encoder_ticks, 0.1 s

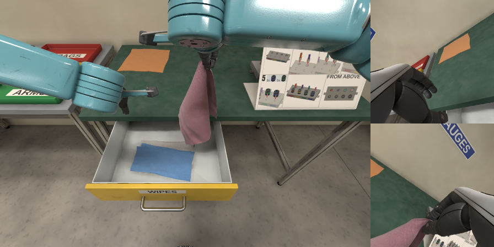R joints 113 15 -85 106 49 -112 100, 548 -59 1110, 32 -12 -94, 87 -35 35, 0, tips 16 41 126, 22 52 126, 5 46 125. L joints 131 32 -126 126 54 -84 127, 525 186 993, 26 7 -96, -85 -45 -26, 40, tips 15 -19 125, 21 -75 125, 4 -74 125. Torso joints 259. Base. Head 0 49. Camera 166 0 1311, 66 0 -75, 0 -100 0
3335,2217,1079,3251,2600,774,3184,0,16,41,126,22,52,126,5,46,125,3542,2408,611,3480,2657,1092,3495,40,15,-19,125,21,-75,125,4,-74,125,259,0,0,2048,2048,2602

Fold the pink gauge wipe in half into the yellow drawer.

3352,2209,1069,3223,2639,774,3202,0,19,75,110,18,28,115,5,37,120,3498,2452,609,3532,2518,1090,3464,40,16,-19,125,21,-75,125,4,-74,125,259,0,0,2048,2048,2602
